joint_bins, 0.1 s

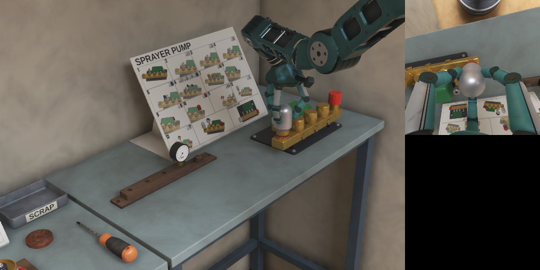R joints 10 39 55 -37 -111 -70, 538 -141 117, 0 0 -100, 61 79 0, 41, tips 0 -30 152, 24 14 152, -25 14 152. Torso joints 811. Base. Camera -317 897 707, 68 -59 -44, -67 -74 -3

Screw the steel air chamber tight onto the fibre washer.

127 123 138 123 137 108 72 128 126 128 130 129 128 126 129 128 128 128 128 128
